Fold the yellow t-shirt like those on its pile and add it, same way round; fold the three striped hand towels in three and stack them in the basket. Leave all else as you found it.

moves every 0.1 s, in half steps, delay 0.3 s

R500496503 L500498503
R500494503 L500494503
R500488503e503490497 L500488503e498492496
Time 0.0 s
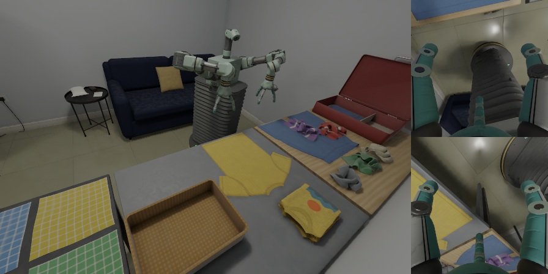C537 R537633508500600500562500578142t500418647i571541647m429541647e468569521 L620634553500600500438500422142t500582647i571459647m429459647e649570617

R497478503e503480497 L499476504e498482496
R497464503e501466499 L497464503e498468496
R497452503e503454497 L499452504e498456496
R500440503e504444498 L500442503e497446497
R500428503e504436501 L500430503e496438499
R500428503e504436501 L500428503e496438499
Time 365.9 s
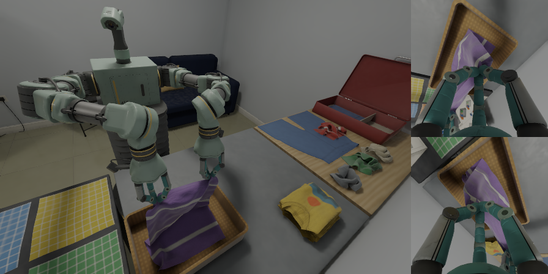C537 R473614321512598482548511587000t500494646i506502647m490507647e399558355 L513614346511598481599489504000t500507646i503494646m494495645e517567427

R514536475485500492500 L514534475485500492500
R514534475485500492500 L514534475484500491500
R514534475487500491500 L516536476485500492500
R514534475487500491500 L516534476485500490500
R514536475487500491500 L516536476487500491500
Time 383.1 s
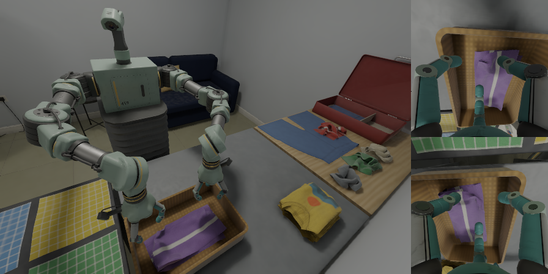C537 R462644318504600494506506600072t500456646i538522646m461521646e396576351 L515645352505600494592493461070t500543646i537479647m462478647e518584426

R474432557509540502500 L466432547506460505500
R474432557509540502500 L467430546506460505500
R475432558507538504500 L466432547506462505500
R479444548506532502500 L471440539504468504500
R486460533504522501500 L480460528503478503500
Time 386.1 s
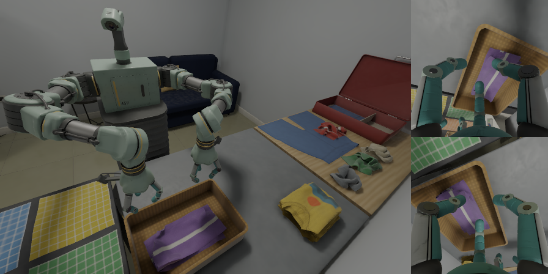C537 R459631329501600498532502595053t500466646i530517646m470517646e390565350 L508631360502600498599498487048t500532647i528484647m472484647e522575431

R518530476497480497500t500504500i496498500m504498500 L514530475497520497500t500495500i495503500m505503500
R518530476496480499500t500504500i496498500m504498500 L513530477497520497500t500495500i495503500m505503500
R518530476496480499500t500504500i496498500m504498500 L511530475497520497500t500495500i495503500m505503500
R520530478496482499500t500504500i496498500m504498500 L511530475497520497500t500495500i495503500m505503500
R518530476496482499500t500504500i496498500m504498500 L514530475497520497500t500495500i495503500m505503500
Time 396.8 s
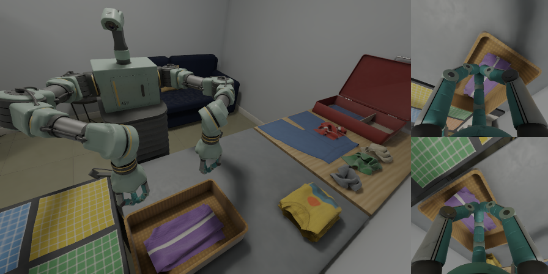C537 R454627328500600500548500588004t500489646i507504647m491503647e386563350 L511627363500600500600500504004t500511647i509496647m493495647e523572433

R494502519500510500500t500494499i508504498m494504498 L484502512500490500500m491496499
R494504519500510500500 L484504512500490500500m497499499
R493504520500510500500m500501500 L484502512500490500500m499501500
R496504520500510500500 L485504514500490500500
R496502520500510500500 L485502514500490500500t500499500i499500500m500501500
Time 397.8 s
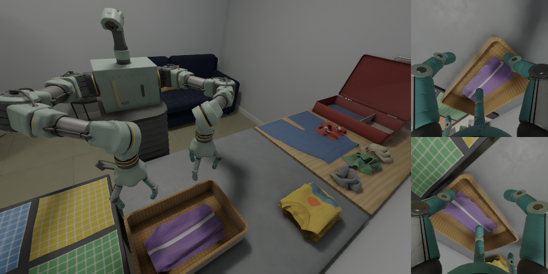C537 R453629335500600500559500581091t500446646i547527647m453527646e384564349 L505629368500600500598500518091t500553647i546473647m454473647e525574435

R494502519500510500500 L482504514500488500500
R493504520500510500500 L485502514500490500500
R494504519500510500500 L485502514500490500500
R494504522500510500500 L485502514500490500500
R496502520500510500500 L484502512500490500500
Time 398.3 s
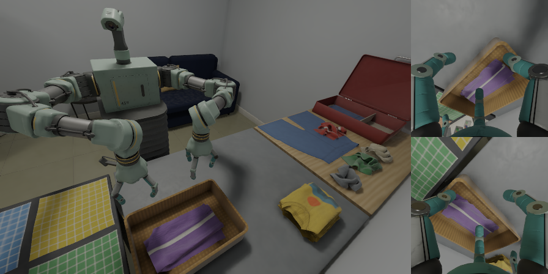C537 R452630338500600500565500576090t500447646i546527647m454526646e382564348 L503630370500600501597500525090t500553647i546473647m454473647e526575436

R496502520500510500500 L484502512499490501500
R496502520500510500500 L484502512499490501500
R494502519500510500500 L485504514500490500500
R496504520500510500500 L485504514500490500500
R496504520500512500500 L485504514500490500500
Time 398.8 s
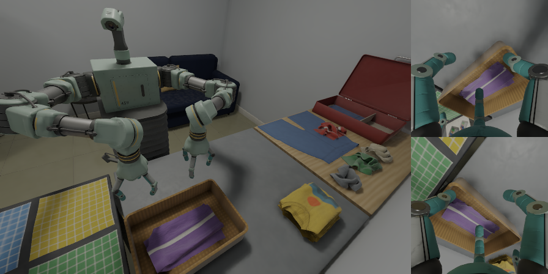C537 R451631342500600500570500571090t500447646i546527647m454526646e381565348 L500631372500600501595500531090t500553647i546473647m454473647e527577437

R496504520500512500500 L484502512500490500500
R494502519500510500500 L487502512500490500500
R495500514 L489500509
R496498510500504500500
R498498506
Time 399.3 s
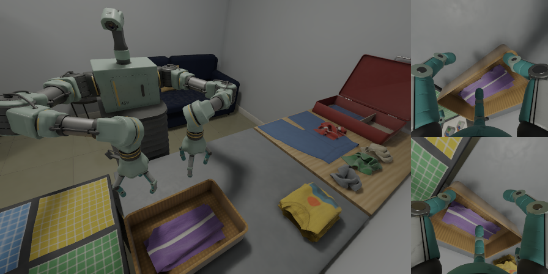C537 R451632345500600500575500566090t500447646i546527647m454526646e381566347 L497632374500600500593500537090t500553647i546473647m454473647e528578437

L497498503
hold
hold
R471480515500490500500t500504500i497498500m504498500 L496480531499510499500t500496500i497502500m503502500
R442462529501478499500t500512500i490494500m511494500 L495462560499520499500t500488500i490506500m510506500
R416444541501468499500t500512500i490494500 L493444587499530499500
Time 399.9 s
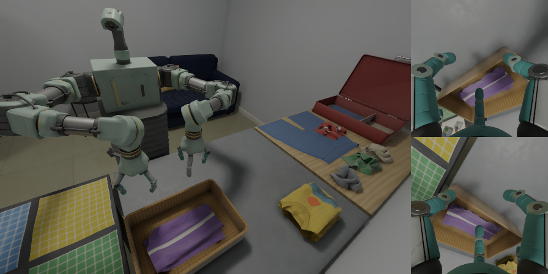C537 R450632347500600500577500564090t500447646i546527647m454526646e380566347 L496632375500600500592500540090t500553647i546473647m454473647e528579438

R404436548501464499500t500511500i490494500m510494500 L490436598500534500500t500489500i490506500m510506500
R402434550500464500500t500507499i490494498m510494498 L489436603500536500500t500496499i495503499m505503499
R402436547500464500500t500502500i498499500m502499500 L491436601500536500500t500485497i482510495m518511495
R405436547500464500500t500508499i490494498m510495498 L492438600500536500500t500496499i495503499m505503499
R408440544501464501500t500500501i501501501m499501501 L493440595501534501500t500486497i484509495m516509495
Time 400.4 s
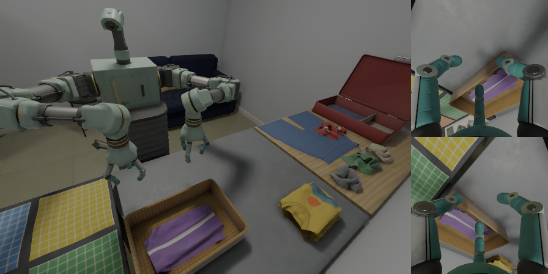C537 R439625352500600500566500575065t500460647i535520647m465520647e370562347 L495625387500600499596500526066t500540647i536479647m464479647e532575445

R433454534501474501500 L495454573501526501500t500506501i507496502m493496502
R459472522 Li507496502m493496502
R484488510 Lt500509502
hold
hold
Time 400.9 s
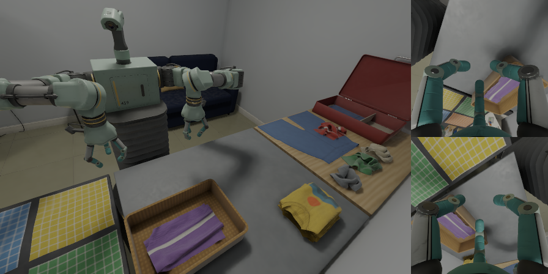C537 R423614360501600500549499587057t500463647i531518647m469518646e354555349 L494614404500600499600500505044t500531645i525485645m475485645e538568457

R499498501
hold
B500502500
B500505500
B500510500
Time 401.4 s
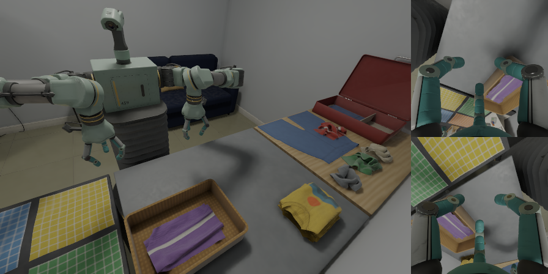C537 R422614360500600501547499588059t500462647i533519647m468519647e352554349 L494614405500600500600500503059t500538646i533481647m467481647e538567459

B500514500
B500519500
B500523500
B500527500
B500531500
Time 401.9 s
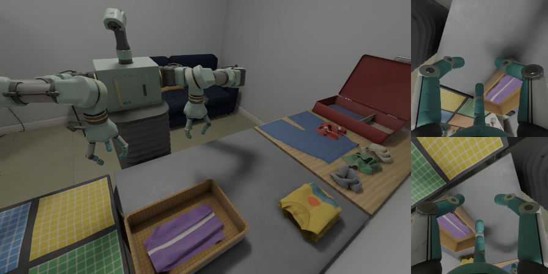C537 R425614362500600501547499588059t500462647i533519647m468519647e355554351 L497614407500600500600500503059t500538646i533481647m467481647e541567460

B500535500
B500539500
B499543500
B499546500
B500550500
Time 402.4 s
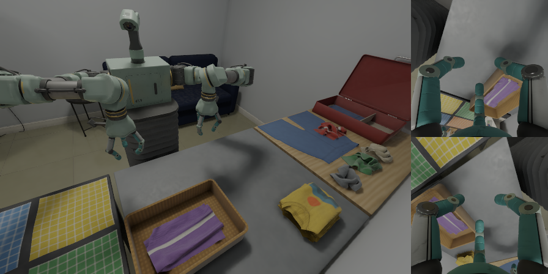C537 R437614370500600501547499588059t500462647i533519647m468519647e366554358 L510614415500600500600500503059t500538646i533481647m467481647e552567467

B500553500
B500557500
B499559499
B500562499
B500565500
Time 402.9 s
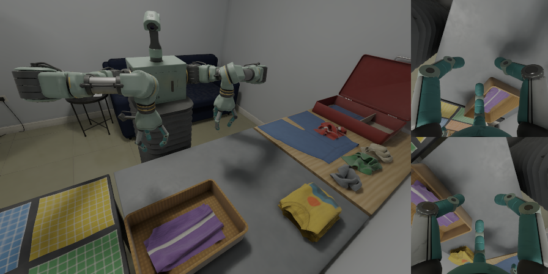C537 R458614383500600501547499588059t500462647i533519647m468519647e386554370 L530614427500600500600500503059t500538646i533481647m467481647e572567480

B500568500
B499570500
B499572500
B500574500
B500576500
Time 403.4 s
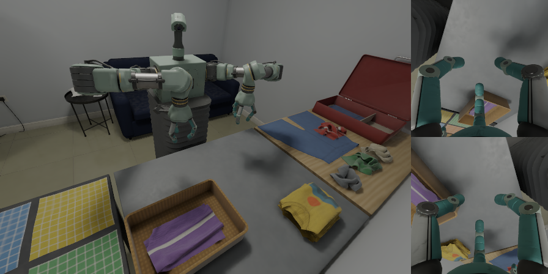C537 R485614400500600501548499588059t500462647i533519647m468519647e412554387 L557614444500600500600500503059t500538646i533481647m467481647e599567496

B500577500
B499579500
B499580499
B499580499
B500580500
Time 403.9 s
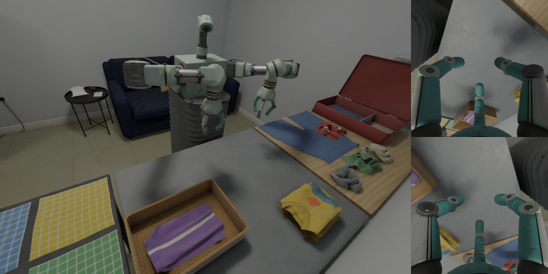C537 R516614419500600501548499588059t500462647i533519647m468519647e444554406 L589614463500600500600500503059t500538646i533481647m467481647e630567515

B500581500
B500582500
B500582500
B500581500
B499580500
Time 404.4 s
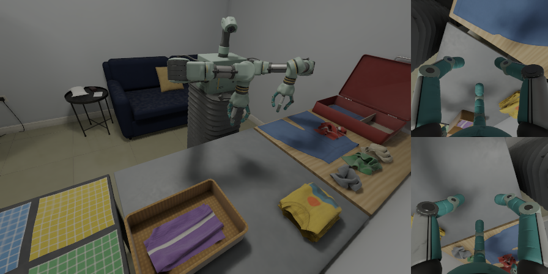C537 R550614440500600501548499588059t500462647i533519647m468519647e477554427 L623614484500600500600500503059t500538646i533481647m467481647e664567536

B499579500
B499579500
B500578499
B500576499
B500574500
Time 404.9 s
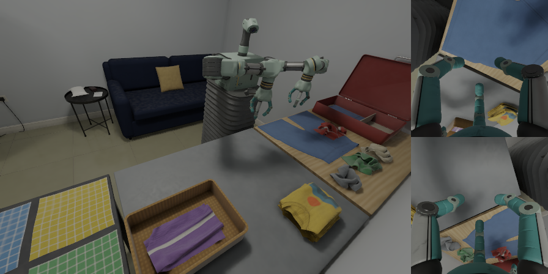C537 R584614461500600501548499588059t500462647i533519647m468519647e511554448 L657614505500600500600500503059t500538646i533481647m467481647e698567557

B499572500
B499570500
B500568500
B500566500
B500563500
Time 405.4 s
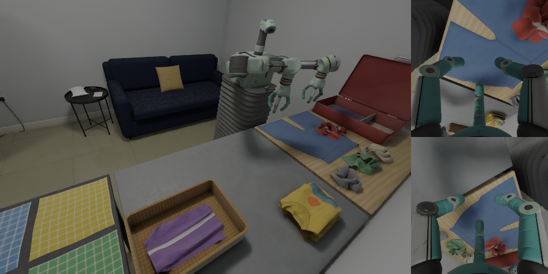C537 R616614481500600501548499588059t500462647i533519647m468519647e543554468 L689614524499600500600501503059t500538646i533481647m467481647e730567576

B499560500
B500556500
B500553499
B500550499
B499547500
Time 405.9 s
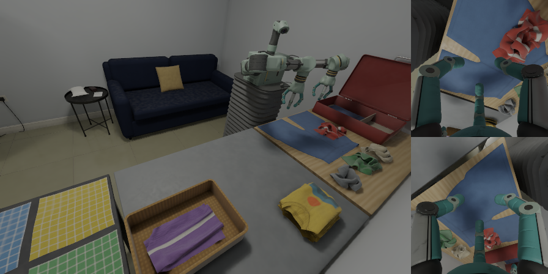C537 R643614497500600501548499588059t500462647i533519647m468519647e570554484 L716614541499600500600501503059t500538646i533481647m467481647e757567593

B499543500
B500539500
B500536500
B500532500
B500528500
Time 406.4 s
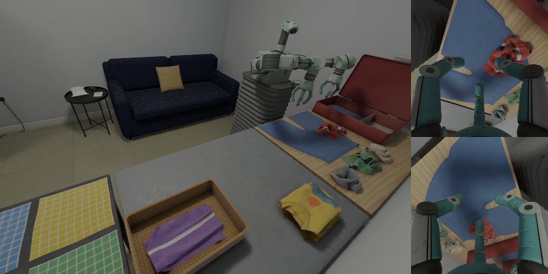C537 R663613510500600501548499588059t500462647i533519647m468519647e591554497 L735614553499600500600501503059t500538646i533481647m467481647e778567606

B500523500
B500519500
B500514500
B500510500
B500506500
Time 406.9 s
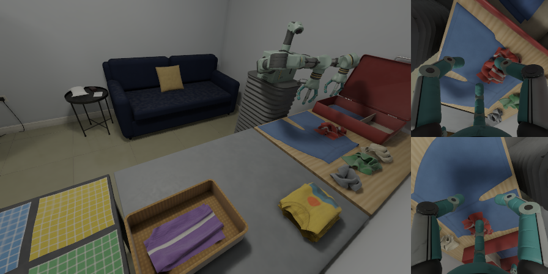C537 R675614517500600501548499588059t500462647i533519647m468519647e604554505 L748614561499600500600501503059t500538646i533481647m467481647e791567613

hold
hold
hold
R504504504498502496500t500506500i495497500m504497500 L499504489499514499500t500495500i496502500m504502500
R513510509495504493500 L503510476497528497500
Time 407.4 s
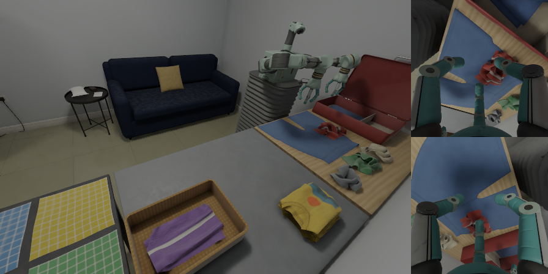C537 R678614519500600501548499588059t500462647i533519647m468519647e608554508 L751614563500600500600500503059t500538646i533481647m467481647e795567616

R522516511494506492500t500506500 L506516466496542496500i496503500m504502500
R526520513494506492500t500505500i495497500m504498500 L506518460494548498500t500495500i496503500m504502500
R526520513492506491500t500504499i495497499m504498499 L505520459494550498500i496502500m504502500
R526520513494506489500t500513495i484491494m515491494 L505520459494550498500t500497499i495503499m505503499
R525520514494506489500t500501500i499499500m502499500 L506520460494550498500t500487496i483509494m516510494
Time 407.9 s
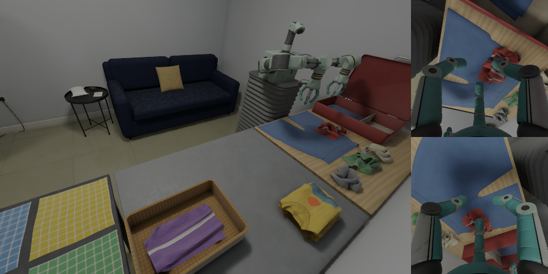C537 R680615519503600499550500587049t500468647i528516647m471516646e609555507 L751615559501600498599499489051t500533646i529483647m471483646e794567614

R526520513494506489500t500498501 L506518460494548498500t500497500i496502499m504503499
R526520513494506489500 L506520460496548496500t500490497i488507495m512507495
R526520513492506491500i504502501 L506520460496548496500t500506502i508496503m493496503
R525520511492506491500 L506520460496550496500m493496503
R525520511492506491500 L506520460494550498500
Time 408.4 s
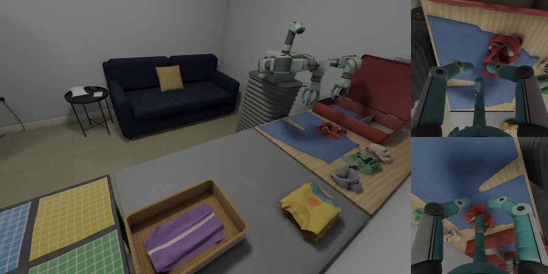C537 R685620521509599494553500585037t500473646i523513646m477513646e612559506 L752619551501600495591497458027t500523645i518490644m482490644e793568611

R525520511494506489500 L505518459494550498500
R526520513494506489500 L507518458493548496500
R526520513494506489500 L507518458493548496500i501499500
R525522514492506491500 L506518460493548496500
R526520513492506491500 L505520459494550498500
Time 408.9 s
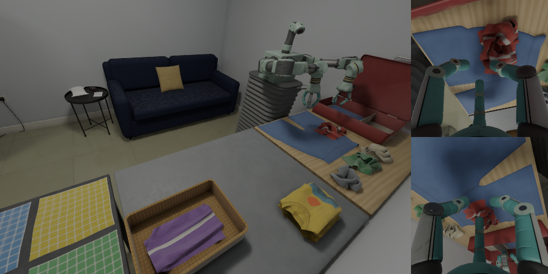C537 R690624523515598489557500582041t500471647i525514647m475514646e616562505 L754624542501600492572494431040t500528646i525486646m475486647e791569607

R526520513492506491500 L506520460494550498500
R526520513494506489500 L507520458494550498500
R526520513494506489500 L506520460496548496500
R528522511495506490500 L500520460494548495500
R532524509495506490500 L495522463494548492500
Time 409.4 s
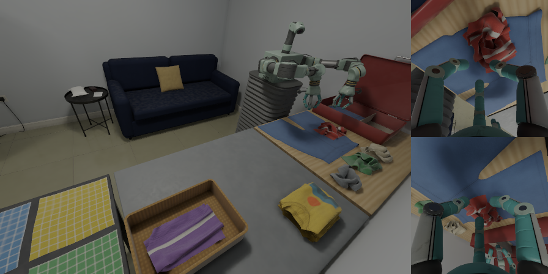C537 R696628525521597484560501580041t500471647i525514647m475514646e620565504 L755628534499599488546490412041t500528646i525485646m475486647e789570604

R533526508497506492500 L491524465492548491500
R536526508497506492500 L489526467492548491500
R536526508497506492500 L490526469492548491500
R537526506497506492500 L488526468492548491500
R536528508497506492500 L490526469494548489500
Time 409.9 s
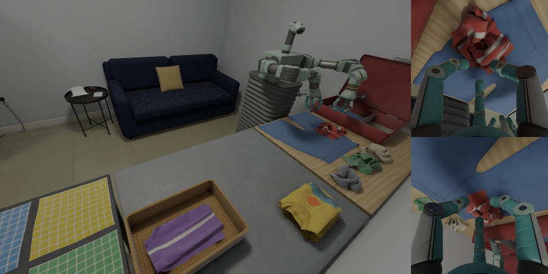C537 R702633526526594480563499578041t500471647i525514647m475514646e626569504 L755632526499599485516485402041t500528646i525485646m475486647e787572599

R537528506497506492500e537524503 L488526468494548489500
R536528508497506492500e533522502 L488524468494548489500
R537526506497506492500 L489524467492548491500
R536526508497506492500 L489526467492548491500
R537526506497506492500 L489526467492548491500
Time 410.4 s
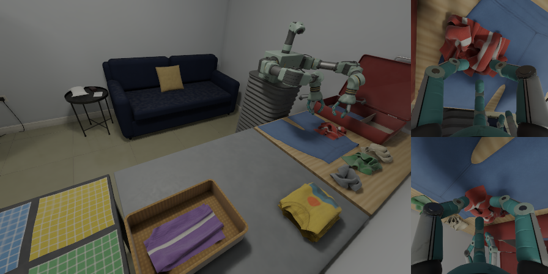C537 R709639527530593477566497575041t500471647i525514647m475514646e632574504 L753638520500598481483481403041t500528646i525485646m475486647e784575595

R536526508497506492500 L488526468492548491500
R536526508498506490500 L488524468492548491500
R537526509498506490500 L488526468492550491500
R536528508497506492500 L488526468494548489500
R537526506497506492500 L490526469494548489500
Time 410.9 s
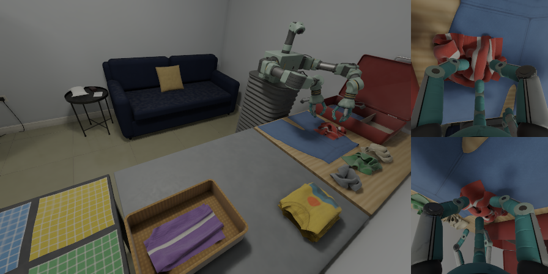C537 R717644528533591474569496572041t500471647i525514647m475514646e639578505 L751643513499597477453479414041t500528646i525485646m475486647e781577591

R537528506497506492500 L488526468492548491500
R537526506497506492500 L491526468492548491500
R534526506497506492500 L491524468492546491500
R524518506 L491518476494534492500
hold
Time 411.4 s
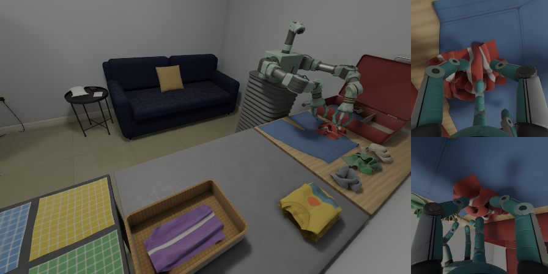C537 R724649529537588471571493570041t500471647i525514647m475514646e645584506 L749649506497596473427480435041t500528646i525485646m475486647e778581587

R504502504
hold
hold
hold
R504508498 L497508500
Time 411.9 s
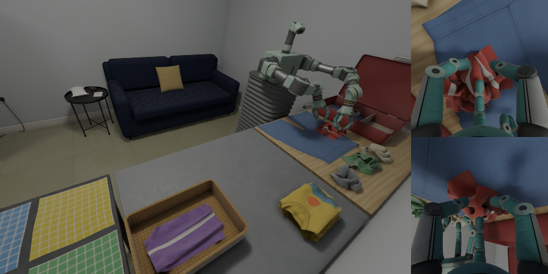C537 R728653529539587469573492568041t500471647i525514647m475514646e649588508 L748652502496596471416481449041t500528646i525485646m475486647e776583585

R509516492 L498518496
R512526489 L498530493
R515528486 L498534493
R516530488 L498536493
R516530488e504526504 L498534493500502500500
R516530488e504524504 L499534492
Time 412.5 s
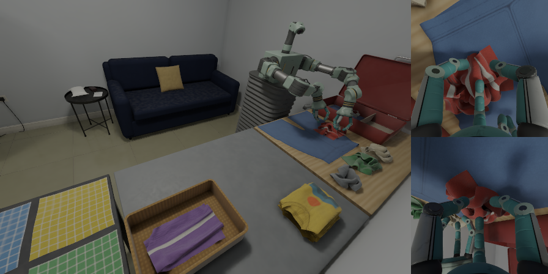C537 R729655528539587469573491568041t500471647i525514647m475514646e649590508 L748654502496596471416481450041t500528646i525485646m475486647e775585584

R516532488e504522504 L499536492
R515532489 L499534492
R515530489 L498534493
R511520494 L498524496
hold
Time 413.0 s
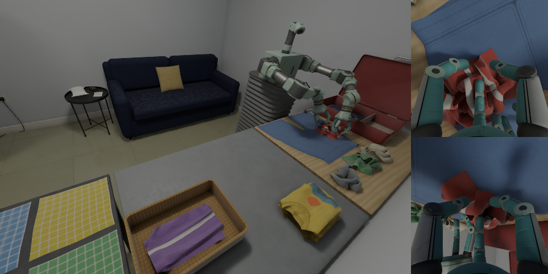C537 R733661526539587469573491568041t500471647i525514647m475514646e651594509 L748661500495596471415481450041t500528646i525485646m475486647e773589582

R503502500
hold
Lm497499501
hold
hold
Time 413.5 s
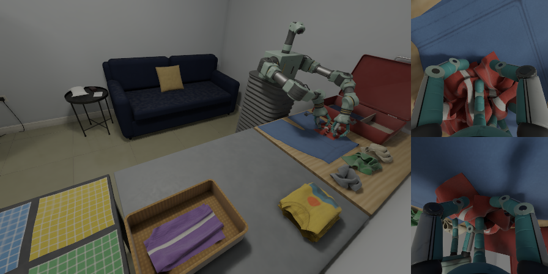C537 R735665524539587469573492568041t500471647i525514647m475514646e652597510 L748665499496596471415481450040t500528646i525485646m477486646e772592581

Lm497499501
L497498503
L497498503
hold
hold
Rt500505500i496498500m504498500 Lt500496500i496502500m504502500
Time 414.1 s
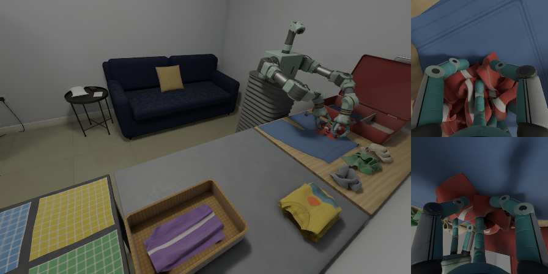C537 R735665524539587469573491568041t500471647i525514647m475514646e652597510 L748666499496596471415481450042t500528646i525485646m475485647e771593581

Lm504503500
Rt500505500i496498500 Lt500496500i496502500m504503500
Rt500505500i496497500m504498500 Lt500496500i496502500m504503500
Rt500505500i496497500m504498500 L499498501t500496500i496502500m504503500
Rt500505500i496497500m504498500 Lt500496500i496502500m504502500
Rt500505500i495498500m504498500 Lt500496500i496503500m505502500
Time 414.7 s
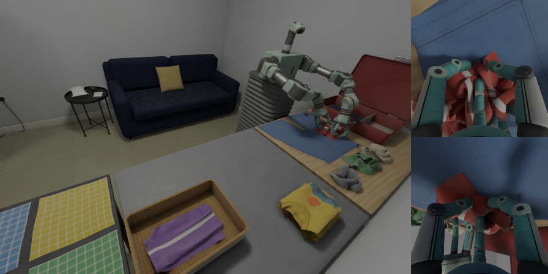C537 R735665524539587469573491568033t500476647i522513647m479513646e652597510 L748666499495596471415481450034t500525646i522487646m478487647e771593581

Rt500505500i495498500m504498500 Lt500496500i496503500m505502500
Rt500505500i495498500m504498500 Lt500496500i496503500m505503500
Rt500505500i495497500m504497500 Lt500496500i496502500m505503500
Rt500505500i495497500m504497500 Lt500496500i496502500m505503500
Rt500505500i495497500m504497500 Lt500496500i496502500m505503500
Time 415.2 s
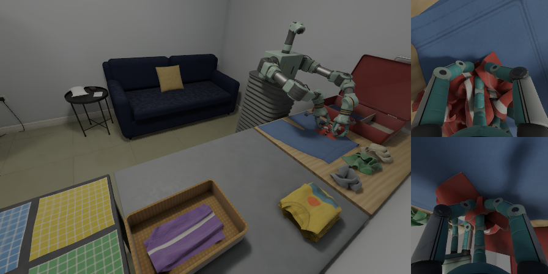C537 R735665524539587469573491568019t500484647i515509647m484510646e652597510 L748666499495596471415481450020t500518646i516491647m485491647e771593581

Rt500506500i495497500m505497500 Lt500496500i495503500m505503500
Rt500506500i495497500m505497500 Lt500495500i495503500m505503500
Rt500506499i494496499m505497499 Lt500495500i495503499m505503499
Rt500507499i493496499m506497499 Lt500495500i495503499m506503499
Rt500508498i496497498m507497499 Lt500494500i495503500m506504499
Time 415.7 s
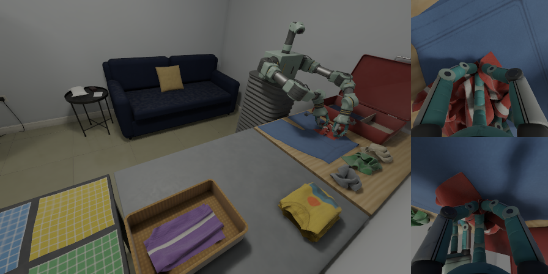C537 R735665524539587469573491568007t500491647i510506648m489506647e652597510 L748666499495596471415481450008t500513647i511494647m491495647e771593581

Rt500503498 Lt500497499m506504499
Rt500506497i493495496m505497497 Lt500498498i494504499m503503498
Rt500517490i479487486m519489487 Lt500498498i493505498
Rt500528482i467480473m531483474 Lt500489496i490506494m512508493
Rt500535475i460476461m538478463 Lt500478488i477514481m525515481
